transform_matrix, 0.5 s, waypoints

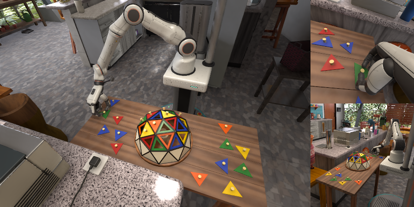R 480 -430 10, 8 30 -95, 97 -23 1, 9, tips 24 45 154, 25 89 157, 9 62 105, -14 57 93, -31 55 84. Base. Camera 1008 186 789, -65 -29 -70, -36 93 -4
matrix: 0.220 0.972 0.078 0.480 0.924 -0.233 0.302 -0.430 0.312 0.006 -0.950 0.010; gripper: 0.009; thumb: 0.024 0.045 0.154; index: 0.025 0.089 0.157; middle: 0.009 0.062 0.105; ring: -0.014 0.057 0.093; little: -0.031 0.055 0.084
base: 0.000 0.000 0.000

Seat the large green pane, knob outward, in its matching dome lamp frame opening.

matrix: 0.220 0.972 0.080 0.480 0.925 -0.234 0.300 -0.429 0.310 0.008 -0.951 0.008; gripper: 0.000; thumb: 0.024 0.050 0.154; index: 0.026 0.079 0.157; middle: 0.008 0.062 0.105; little: -0.030 0.055 0.084
